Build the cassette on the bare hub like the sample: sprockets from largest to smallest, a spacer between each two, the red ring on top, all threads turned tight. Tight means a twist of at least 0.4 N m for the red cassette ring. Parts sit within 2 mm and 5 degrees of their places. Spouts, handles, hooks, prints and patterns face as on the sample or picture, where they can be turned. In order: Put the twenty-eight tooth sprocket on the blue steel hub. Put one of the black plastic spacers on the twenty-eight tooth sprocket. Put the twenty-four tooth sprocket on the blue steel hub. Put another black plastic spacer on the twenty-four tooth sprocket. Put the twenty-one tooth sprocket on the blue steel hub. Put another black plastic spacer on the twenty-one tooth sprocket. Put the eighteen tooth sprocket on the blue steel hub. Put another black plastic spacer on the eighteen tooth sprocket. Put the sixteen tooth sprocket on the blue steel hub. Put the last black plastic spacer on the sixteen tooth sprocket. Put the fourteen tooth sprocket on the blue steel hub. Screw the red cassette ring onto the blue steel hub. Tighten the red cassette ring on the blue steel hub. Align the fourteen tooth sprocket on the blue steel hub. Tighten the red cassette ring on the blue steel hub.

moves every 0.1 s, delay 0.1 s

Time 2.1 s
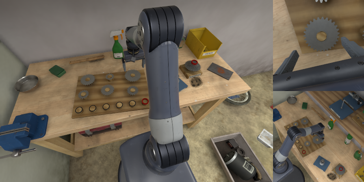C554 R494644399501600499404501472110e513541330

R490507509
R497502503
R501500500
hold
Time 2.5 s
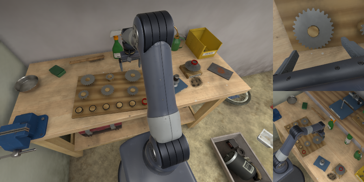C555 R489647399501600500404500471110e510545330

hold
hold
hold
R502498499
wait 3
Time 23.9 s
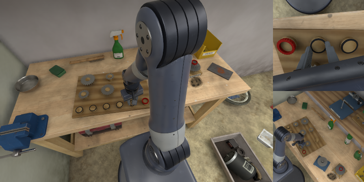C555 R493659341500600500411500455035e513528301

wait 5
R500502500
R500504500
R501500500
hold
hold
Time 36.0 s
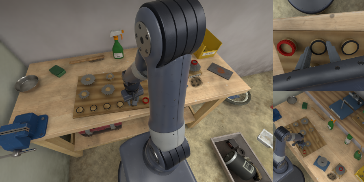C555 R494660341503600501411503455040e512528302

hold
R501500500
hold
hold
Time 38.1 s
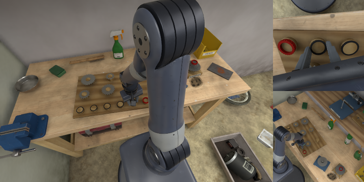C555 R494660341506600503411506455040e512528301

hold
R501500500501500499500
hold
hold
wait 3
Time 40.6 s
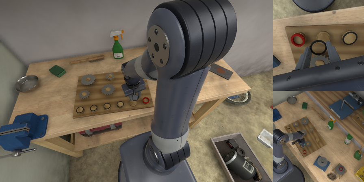C555 R501647344505600503408506462040e519525292

R547489524499509501500
R549489526500510501500
R550489525500511501500
R549489525500511501500
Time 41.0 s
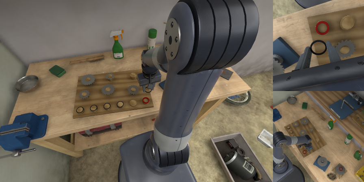C554 R523641358503600501403503477040e527524296

R549489525500511501500
R549489526500511501500
R549489526500510501500
R548490525500509500500
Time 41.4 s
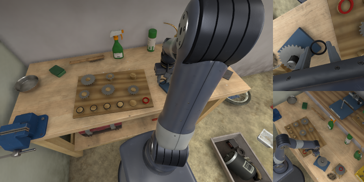C554 R544636369500600500400501492040e533526302

R546492524500507500500
R542496521500505500500
R529504515500503500500
R515510508
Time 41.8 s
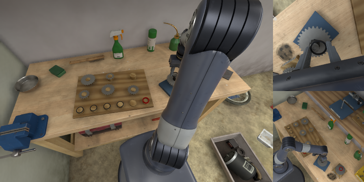C554 R561635377500600500400500501040e540529310

R505508503
hold
hold
hold
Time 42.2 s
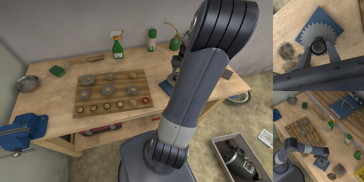C554 R562637378500600500400500501040e540530312

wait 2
R500500500
R500501500
R500503500
R500505500
R500505500
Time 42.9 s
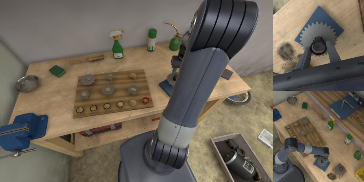C554 R562638378500600500400500501040e541531313

R500505499
R500505499
R500505499
R500505500
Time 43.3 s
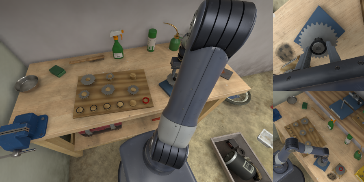C554 R562640378500600500400500501040e541531314

R500505500
R500505500
R500505500
R500505500
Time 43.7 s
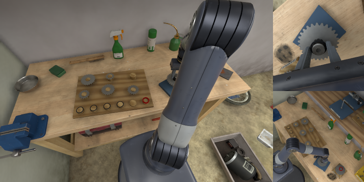C554 R562643378500600500400500501040e541532315

R500505500
R500506500
R500506500
R500505500
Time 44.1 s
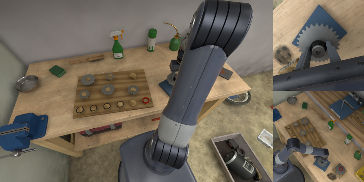C554 R562645378500600500400500501040e542533317

R500505500
R500504500
R500500500
hold
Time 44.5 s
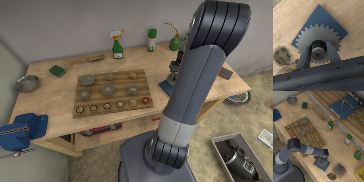C554 R562647379500600500400500501040e542533317

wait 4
R500500500500500500510
hold
hold
hold
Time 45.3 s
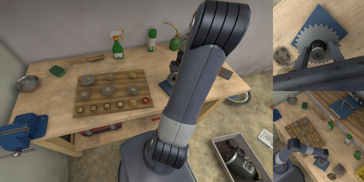C554 R562647379500600500400500501050e542533317

R501499499
R501491499
R500482499500499500500
R498473499500497500500
R494468499500496500540
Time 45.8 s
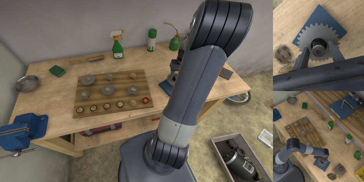C554 R562642378500600500400500499050e541531313

R483476500500496500540
R470489501500496500540
R457499502500495500540
R450503503500493500533
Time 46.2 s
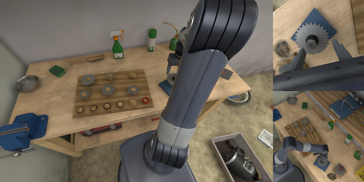C554 R552633379500600500400500493078e535528310

R446505503500492501500
R446506502500492501500
R445506502500491501500
R445505502500490500500
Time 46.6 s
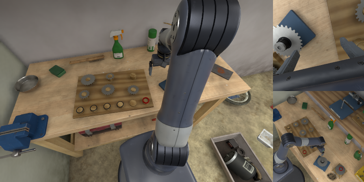C554 R529636380500600500402500481107e528529311

R445505502500490500500
R446505502500491501500
R446505503500490501500
R446505503500490501500
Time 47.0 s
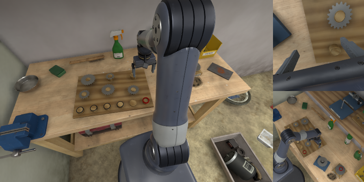C554 R506638381501600500405501467107e519531314

R445505502500490501500
R446505502500490501500
R447505502500490501500
R446505502500490501500
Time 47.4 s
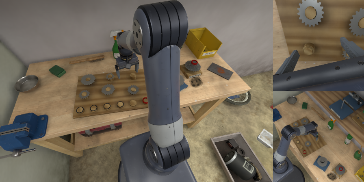C555 R480641380500600500412500452107e507536316

R445505502500491500500
R447505502500491500500
R446505502500491501500
R447504502500492501500
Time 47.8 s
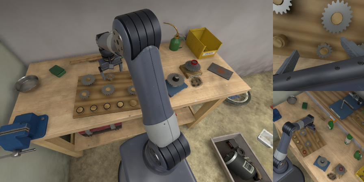C555 R456644380501600500420500440107e494543320

R447504502501493501500
R447505502501494501500
R449506502500494501500
R451506502500495500500
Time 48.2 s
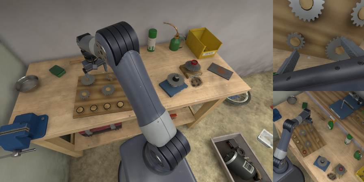C555 R433646381500600500426500433107e482553324

R464509501500497500500
R479510500
R492506501
R498502500
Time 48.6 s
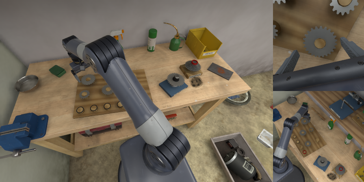C555 R419650382501600500429500430107e475562326

hold
hold
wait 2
R502498499
R503498499
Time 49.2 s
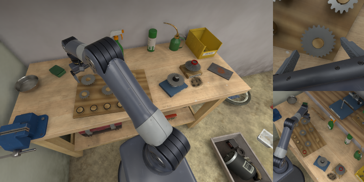C555 R419651382500600500429500430107e474562326

hold
hold
hold
R501504499
R501510499
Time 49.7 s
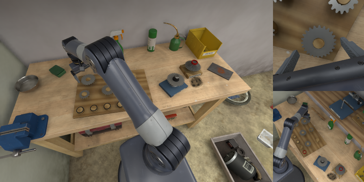C555 R419651382500600500429500430107e474562326

R502513499
R502511499
R501506499
hold
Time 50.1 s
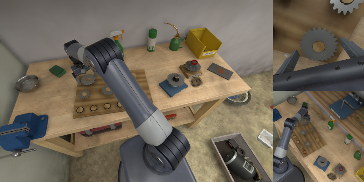C555 R419656382500600500429500430107e474563327

hold
R502499499500500501478
hold
hold
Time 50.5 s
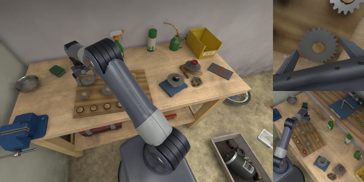C555 R419657381500600500429500430101e474563327

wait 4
R501497500
R501496500
R501495500
hold
hold
